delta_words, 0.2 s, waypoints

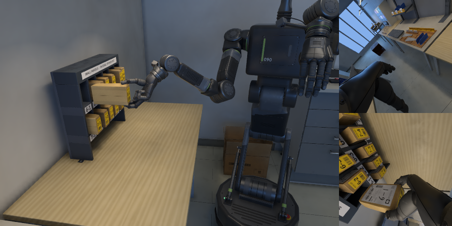R -190 300 911, -91 0 -42, 0 100 1, 75, tips 15 3 124, 24 93 125, 7 93 125, -10 43 56, -22 42 51. L 384 209 658, 0 100 0, 44 0 90, 96, tips 15 12 123, 21 -106 124, 4 -106 125, -13 -107 122, -28 -104 102. Base. Camera 1412, -1 40 92, 100 3 0

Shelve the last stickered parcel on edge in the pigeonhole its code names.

R left 51 down 1 away 10 tipaway 0 close 14t501522499i499487500m500488499r500499500l501499501 L left 1 B500500500
